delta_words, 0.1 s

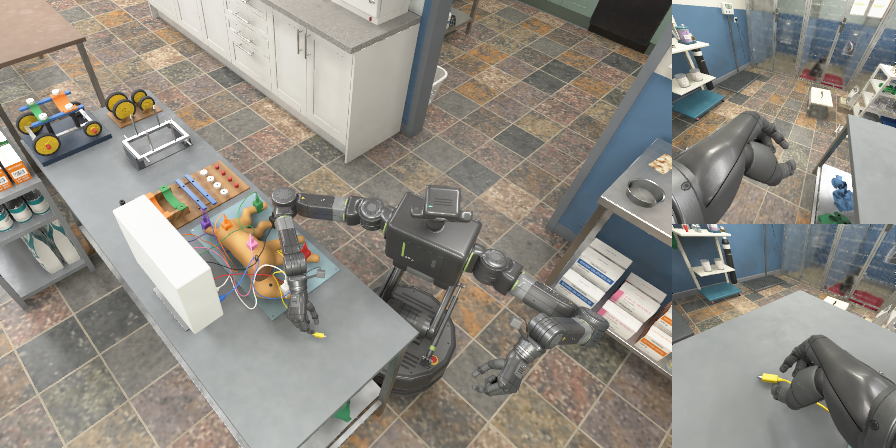R -11 1404 738, 48 86 -18, -36 0 -93, 12, tips 15 28 125, 15 65 125, 6 44 74, -10 40 66, -22 39 59. L 431 1194 478, -66 75 11, 16 0 99, 10, tips 15 -29 124, 15 -65 126, 6 -44 74, -10 -40 66, -21 -39 59. Base. Camera 1446, 3 76 65, 100 -5 0

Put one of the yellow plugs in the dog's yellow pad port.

R right 12 down 19 near 12 tipaway 0 open 1t500500500i500500500m500500500r500500500l500500500 L down 1 near 1 tipaway 0t500500501i501500500m500500500r500500500l501500500 B500500500
